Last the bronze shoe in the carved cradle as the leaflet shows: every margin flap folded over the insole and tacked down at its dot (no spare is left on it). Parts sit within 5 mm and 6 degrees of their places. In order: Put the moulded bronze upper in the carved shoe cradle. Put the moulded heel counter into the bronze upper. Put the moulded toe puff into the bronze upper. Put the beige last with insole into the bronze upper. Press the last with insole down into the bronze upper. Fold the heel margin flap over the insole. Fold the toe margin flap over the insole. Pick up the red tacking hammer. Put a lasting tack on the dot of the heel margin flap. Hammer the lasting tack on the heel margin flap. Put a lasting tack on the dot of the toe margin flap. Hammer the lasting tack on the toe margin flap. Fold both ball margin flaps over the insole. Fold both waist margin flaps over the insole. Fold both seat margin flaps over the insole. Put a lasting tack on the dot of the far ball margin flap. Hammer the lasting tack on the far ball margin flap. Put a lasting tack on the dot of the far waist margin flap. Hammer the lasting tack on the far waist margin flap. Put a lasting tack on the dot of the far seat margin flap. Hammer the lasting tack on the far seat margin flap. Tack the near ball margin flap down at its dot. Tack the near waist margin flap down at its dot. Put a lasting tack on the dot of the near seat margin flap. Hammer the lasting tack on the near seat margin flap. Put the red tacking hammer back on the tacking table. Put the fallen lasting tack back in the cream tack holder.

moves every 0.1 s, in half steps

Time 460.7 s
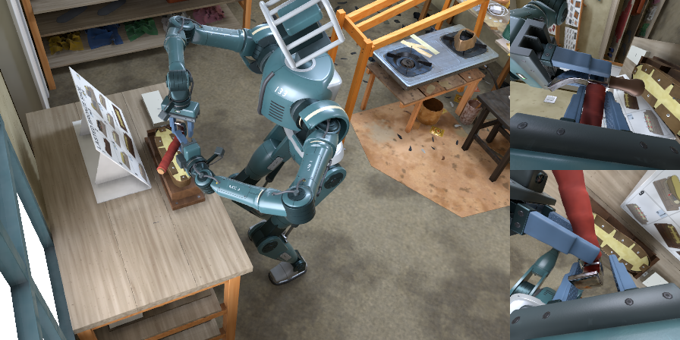C550 R460806540502600497404502528046e453762616 L457805534451506587504600495031e548780453

R502490500502500500500
R500476500
R500452500
R498430502
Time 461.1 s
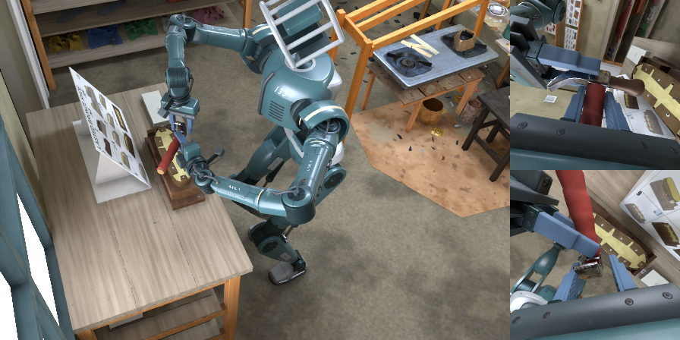C550 R460800540502600497404502528046e454759615 L457805534451507587504600495031e548780453

R494428517500498500500
R485440534500494500500
R472462561500488500500e501474554
R464484584502484500500e498482581
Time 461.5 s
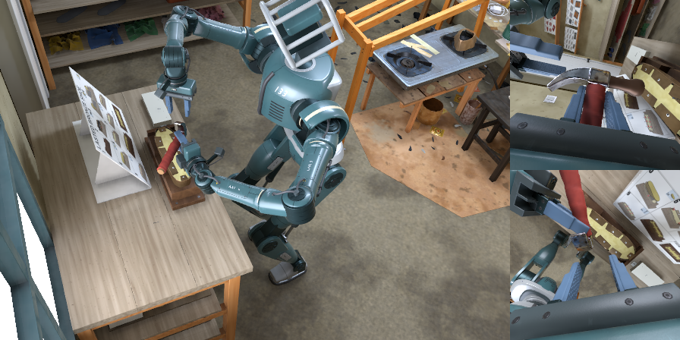C550 R456788548502600497403502523046e455753622 L457805534451506587504600495031e548780453

R459504592502480500500e493504587
R457524591500478500500
R454544585500474502500
R456558581502472502500
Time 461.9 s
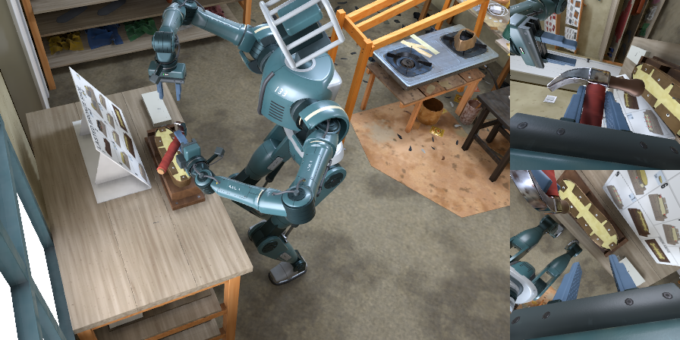C550 R447792568501600498400501506046e453757641 L457805534451507587504600495031e548780453

R456566579502472500500
R456568579500472500500
R456568579500472502500
R455566577500472502500
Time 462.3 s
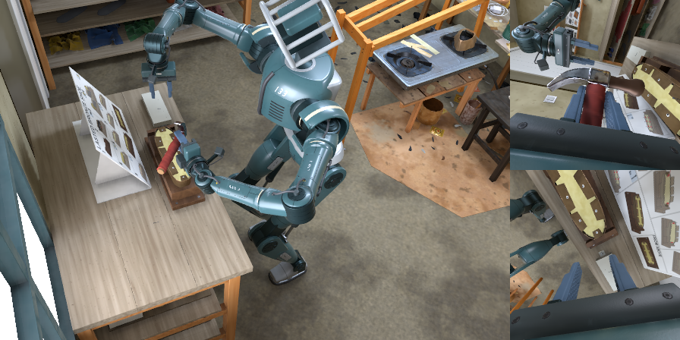C550 R437807585501600499401501484046e454768657 L457805534451507587504600495031e548780453

R457566577502470500500
R457566575502470500500e522528556
R464554562500476502500
R474536545500484502500 L500498500
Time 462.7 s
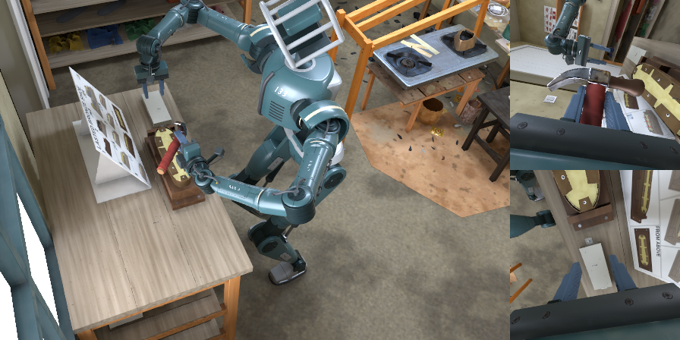C550 R427821601501600499407500464046e458775669 L457805534451507587504600495031e548780453

R486520523
R495508509500498500500
hold
hold
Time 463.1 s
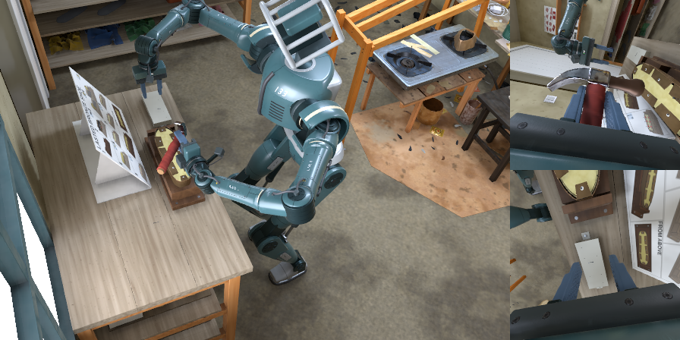C550 R426824605500600500408500461046e459776671 L457805534451507587504600495031e548780453

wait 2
R502498498
hold
R500498498
hold
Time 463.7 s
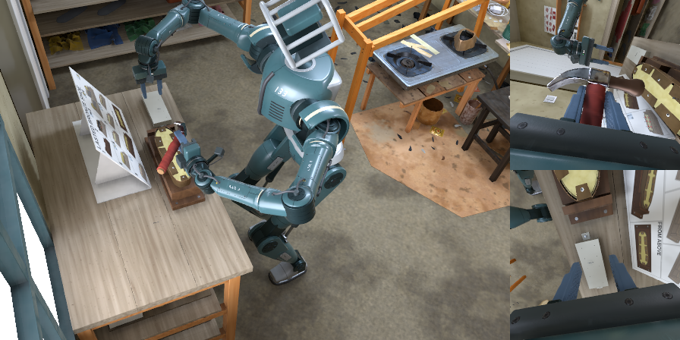C550 R426824604500600500408500461046e459776671 L457805534451507587504600495031e548780453

hold
L497458510505512514500
L494422519509520525500
L495442515506514518500
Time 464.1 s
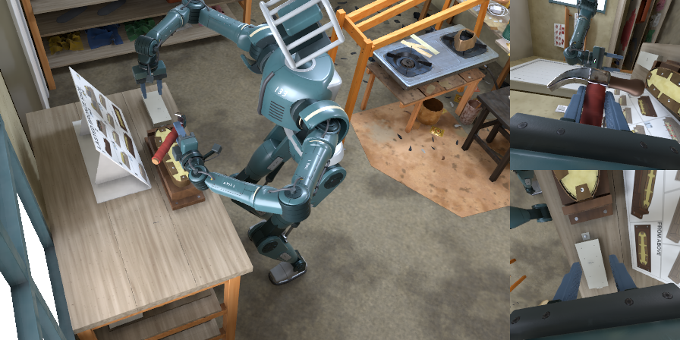C550 R426824604500600500408500461046e459776671 L456795536459499591493600498031e545779454

L498504502499506506500
L501646488479500492500
L506734483466498485500
L504544498496500496500
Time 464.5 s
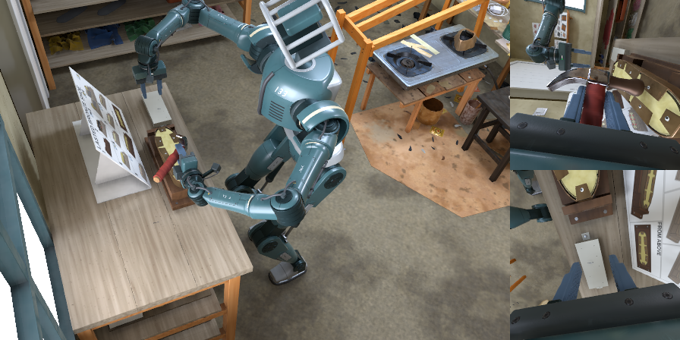C550 R426824604500600500408500461046e459776671 L457822534460511591497599487031e541786455

L497318510525500510500
L500340504518502498500
L509482485502502480500
L502530482498500484500
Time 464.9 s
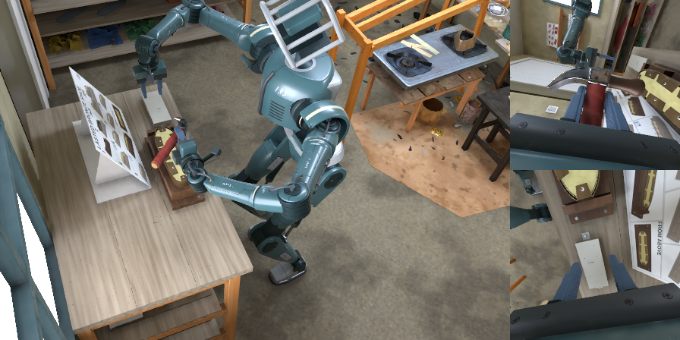C550 R426824604500600500408500461046e459776671 L457802533461506592503600495030e544778454

L501512492
hold
hold
hold
L500498500502500500500
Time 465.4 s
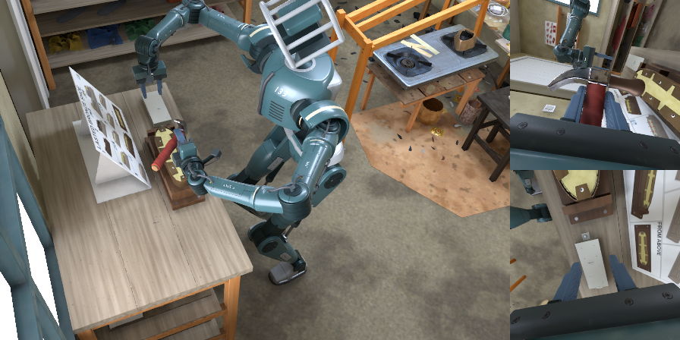C550 R426824604500600500408500461046e459776671 L457802533461507592504600494030e545778454

L497488506503500506500
L494472517506498518500
L494470519506498520500
hold
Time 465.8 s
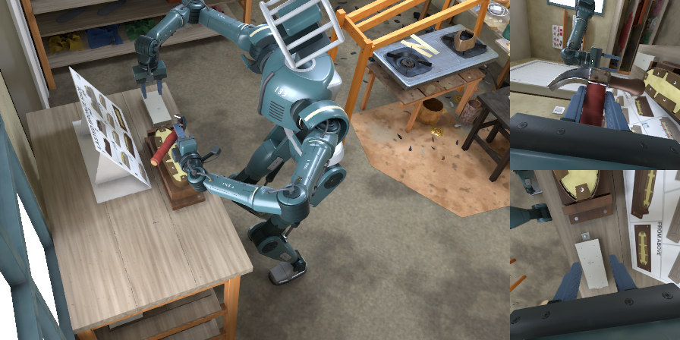C550 R426824604500600500408500461046e459776671 L456798536460500591494600497030e544780454

L500576498490500497500
L503722486469500487500
L503660488
Re500500500 L501402506515500507500e512470495
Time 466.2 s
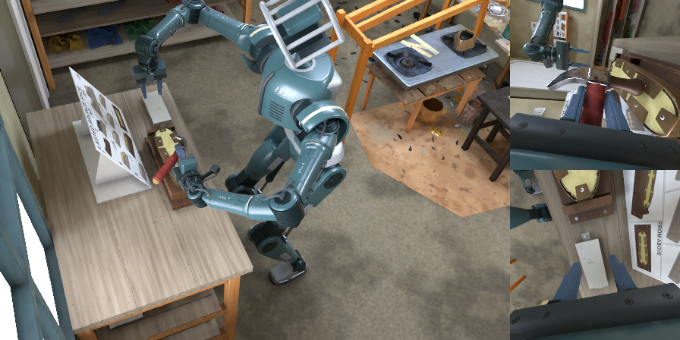C550 R426824604500600500408500461046e459776671 L456824534460512591498599486031e541788456

L499308514525500512500
hold
L502566496494500497500
L502730482468500485500
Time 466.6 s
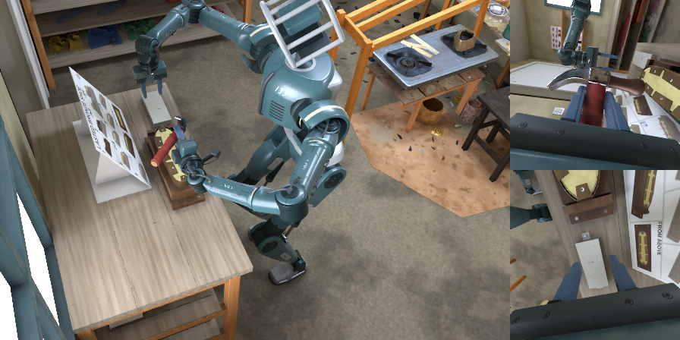C550 R426824604500600500408500461046e459776671 L456807536460504591495600493030e542782455

L505662487
L501400508515500507500
L495316507529500509500
L494374497532502503500
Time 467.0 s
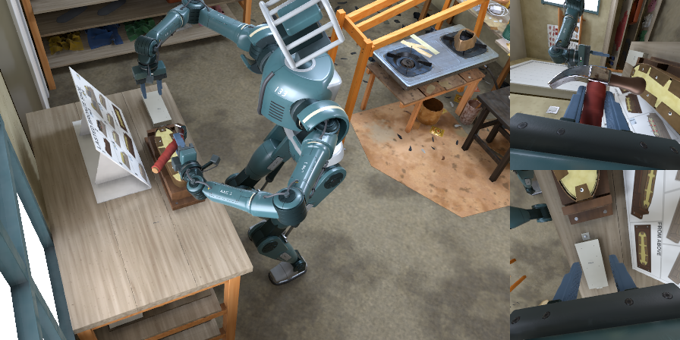C550 R426824604500600500408500461046e459776671 L456805535460500592495600498031e543783455

L494552482511502489500
L498722476478500482500
L503660488
L501400508515500507500e511472493
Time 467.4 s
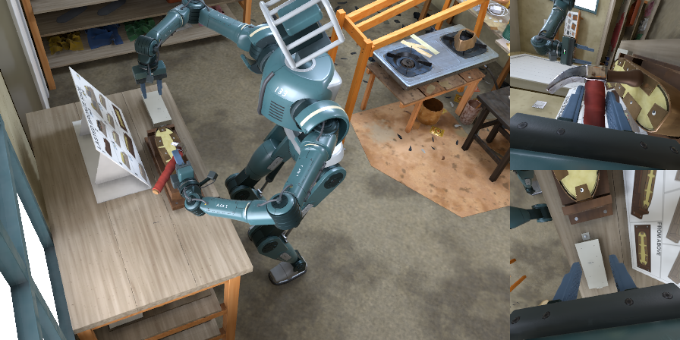C550 R426823604500600500408500461046e459776671 L455826532460503592502600497034e540792457

L502316516523502510500e517446488
L499370510519502508500e511464493
L502550496495500494500
L502720482468500485500
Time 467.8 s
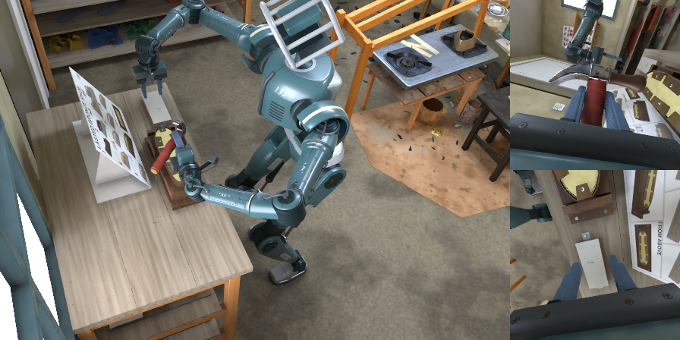C550 R426824604500600500408500461046e459776671 L455809533460495592500600506031e541787455

L505658487477500490500
L499400508517500506500
L506318520511502507500
L511364511488502499500
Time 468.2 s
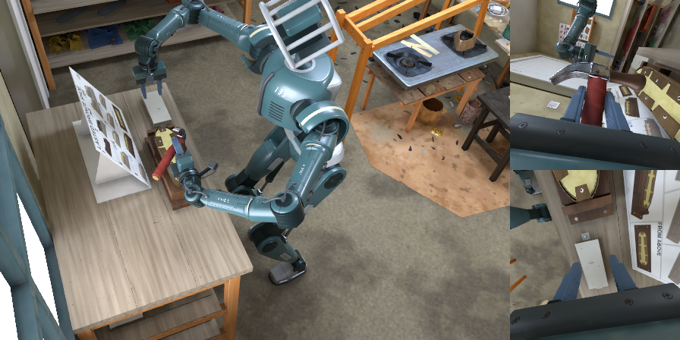C550 R426824604500600500408500461046e459776671 L455806533460494592500600507031e542787455

L516462500475500490500
L508492497
hold
L498496500500500500500
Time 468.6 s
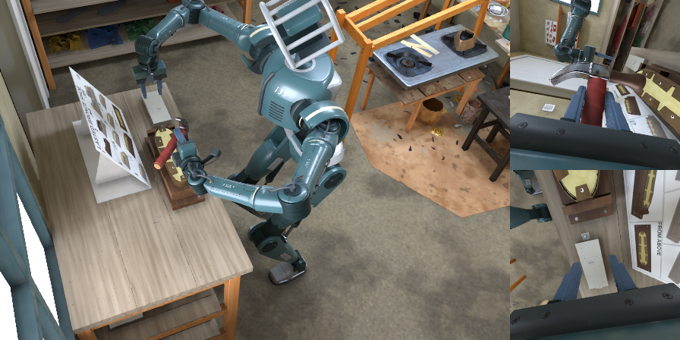C550 R426824604500600500408500461046e459776671 L457802533460506592505600495031e545778454

hold
L500498500
hold
hold
L502502500
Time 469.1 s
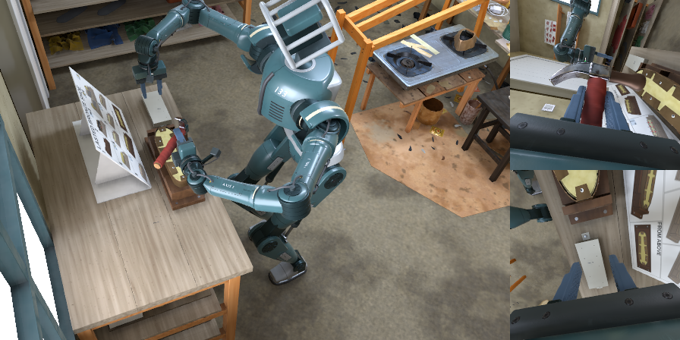C550 R426824604500600500408500461046e459776671 L457802533460507592505600495031e544777454

hold
hold
hold
L483498532507500507500
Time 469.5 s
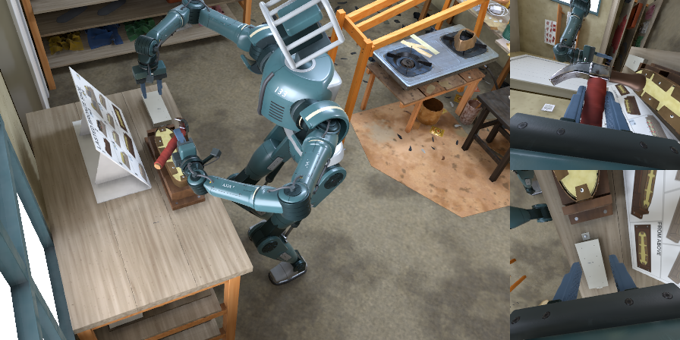C550 R426824604500600500408500461046e459776671 L457802533460507592505600495031e544778454

L464498564511500513500
L460500578514500515500
L463498570514500515500
L478498542
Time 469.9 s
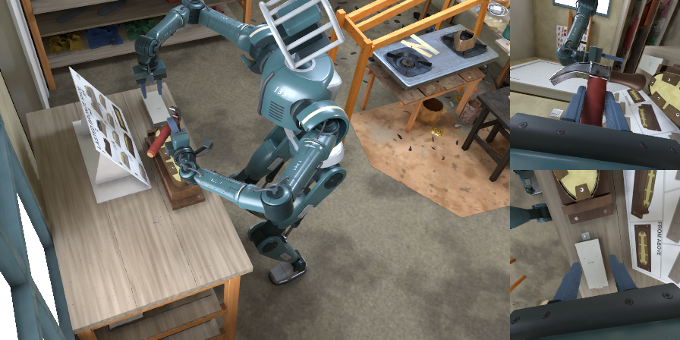C550 R426824604500600500408500461046e459776671 L449802548461495592494600503031e532787460

L493524513500500500500
L505648489479500492500
L510732483466500485500
L504542498496500496500
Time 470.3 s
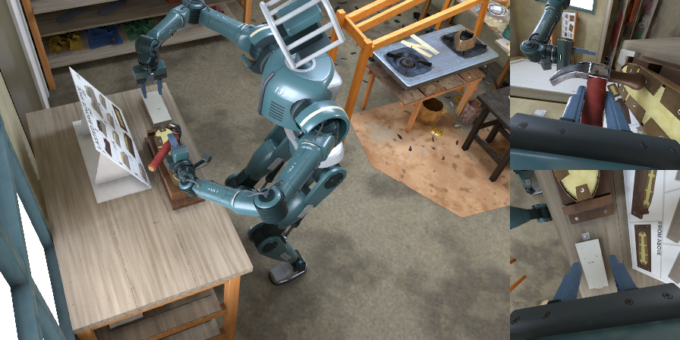C550 R426823604500600500408500461046e459776671 L448826548461505592498600494036e530795462

L499340512519500506500
L499322510510500503500
L514424497491502489500
L511490489489500487500
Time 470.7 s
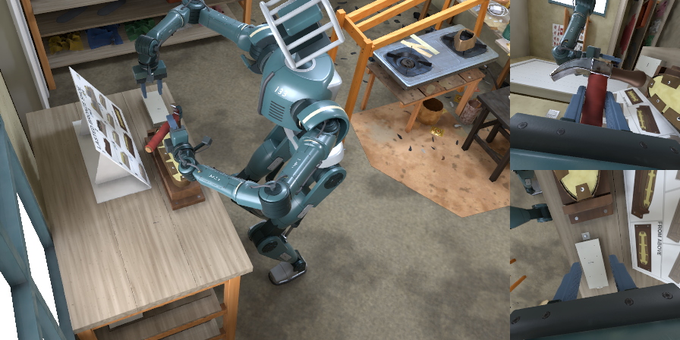C550 R426824604500600500408500461046e459776671 L449802549461502592500600498031e532783460

hold
hold
hold
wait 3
L500496500
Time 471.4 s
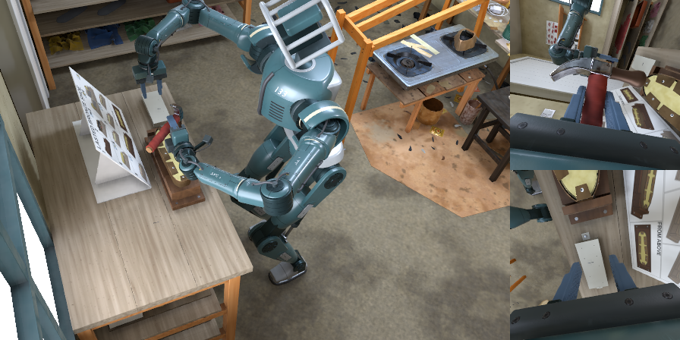C550 R426824604500600500408500461046e459776671 L450802548460504592502600496030e533781459

hold
L500498500
hold
hold
R509486491500506500503
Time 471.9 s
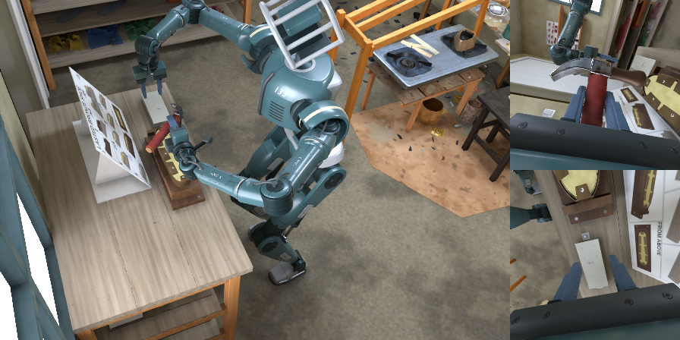C550 R426823604500600500408500461046e459776671 L450802548460504592502600496030e533780459

R518468478500514500500
R528448463500522502500
R538432454500530502500
R541424450500532500500
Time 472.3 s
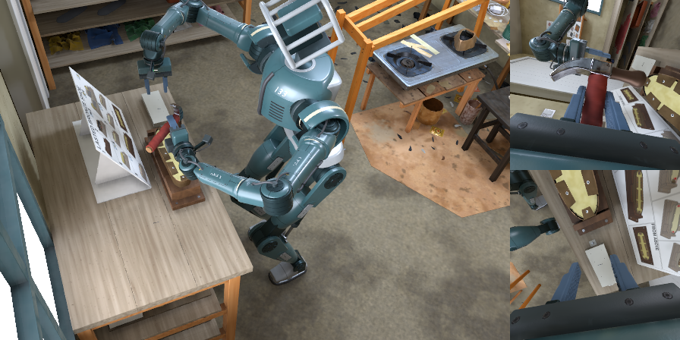C550 R433811595499600499402499479049e457772666 L450802548460504592502600496030e533781459

R541424448500532500500
R541424448500534500500e491452453
R543424449500534500500e495448454
R543424449500534500500e503438453
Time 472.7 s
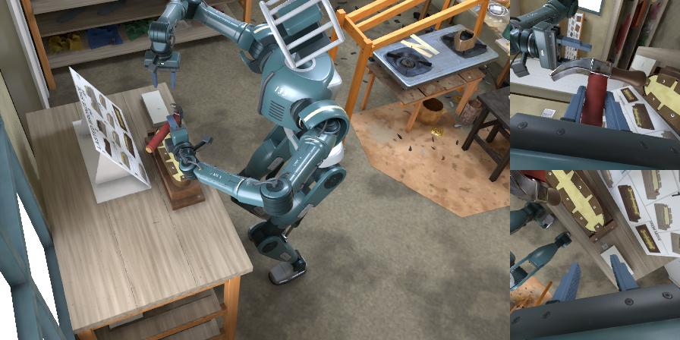C550 R442794584499600499400499504049e455762656 L450802548460504592502600496030e533780459

R541428446500534500500e511432451
R540444438498534500500e511442445
R539464430498534500500 L500498500
R537484424500534502500
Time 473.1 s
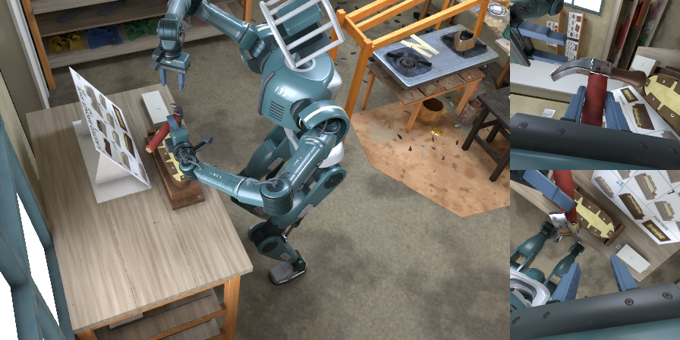C550 R451783569499600499405499530049e457749644 L450802548460504592502600496030e533780460

R535496422500532502500
R528500437498524500500
R520500458498516500500
R510500479500510500500
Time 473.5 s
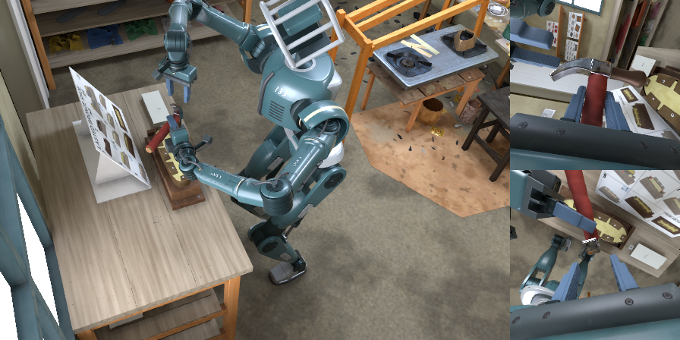C550 R457783557498600499411499546049e458745631 L450802548460504592502600496030e533780460

hold
hold
hold
hold
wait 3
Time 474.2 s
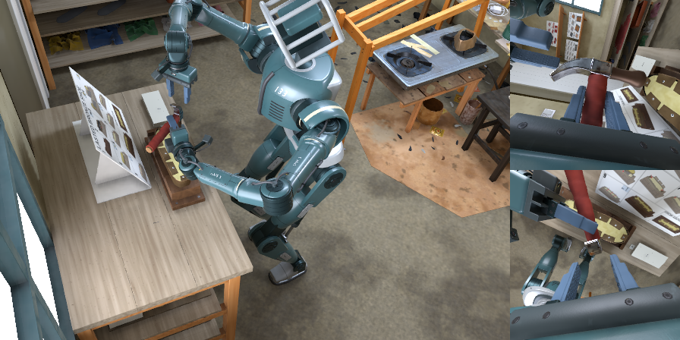C550 R457783557498600499411499547049e458745630 L450802548460504592502600496030e533780460

R498516502498498500500
R498536502
R498556502498498498500
R498568500498498496500
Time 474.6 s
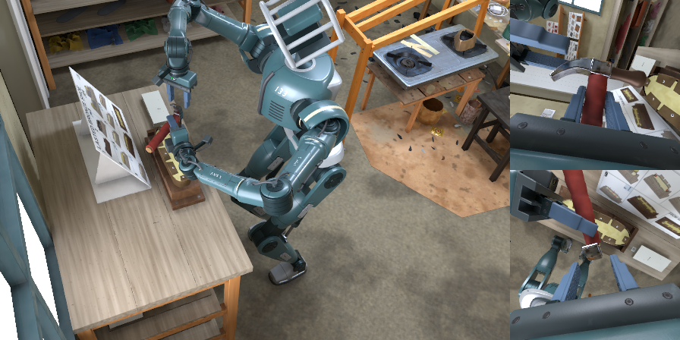C550 R456790557499600498411500545049e456749632 L450802548460504592502600496030e533780460

R498564500498500498500
R500552500498500500500
R500536500
R500524500
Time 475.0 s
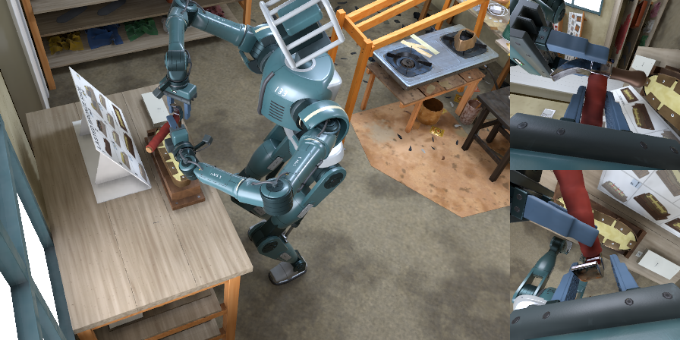C550 R456802557499600497411501545049e454754633 L450802548460504592502600496030e533780460

hold
R502502500
R502500500500500500460
R500500500500500500460
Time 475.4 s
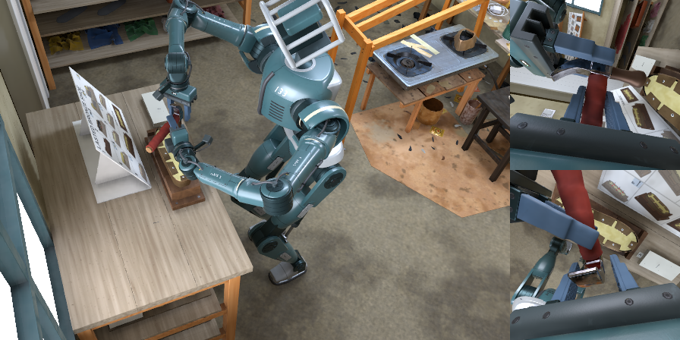C550 R456803557499600497411501545049e454755633 L450802548460504592502600496030e533780460

R500500500500500500460
R500500500500500500461
hold
hold
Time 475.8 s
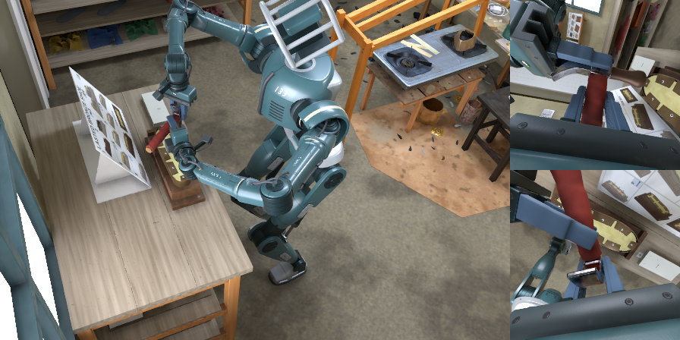C550 R456803557499600497411501545025e454755633 L450802548461505592503600496031e533780460

hold
hold
L500498500500500500512
hold
hold
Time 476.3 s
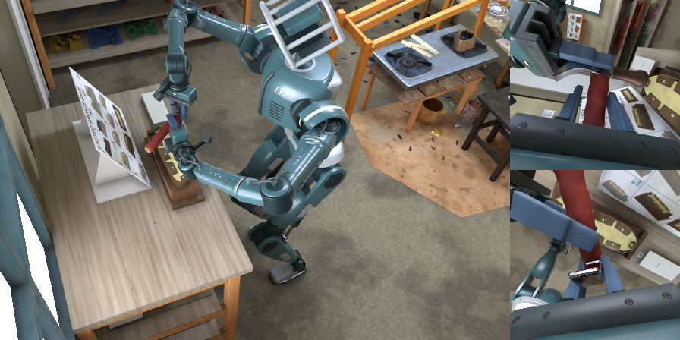C550 R456804557500600497411501545025e454755633 L450802548461505592502600496043e533780460

R500496500 L500502500
L502502502500500502500
L505502508500502502500
L507500509500504502500
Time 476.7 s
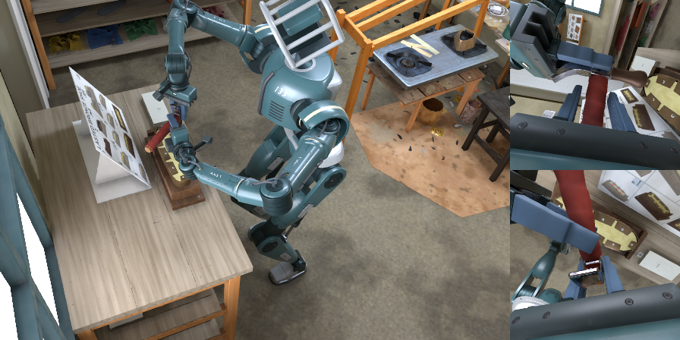C550 R456803557500600497411501545025e454755633 L450802548462504592502600496043e532780460

L507500511500506504500
L507500511498506504500
L509502511498506502500
L507502507500504502500
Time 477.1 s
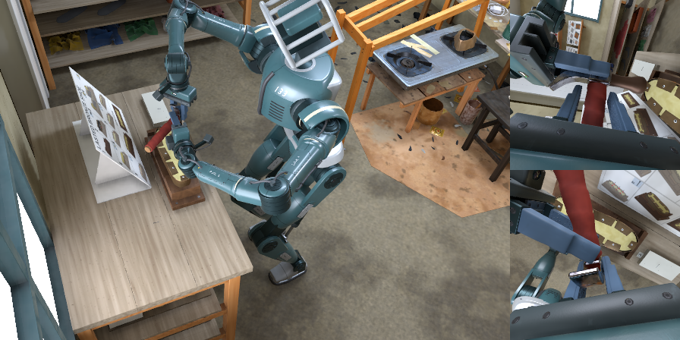C550 R456803557500600497411501545025e454755633 L452802551466504594499600495043e531781460

L502500504
hold
hold
L500500500500500500460
L500500500500500500460
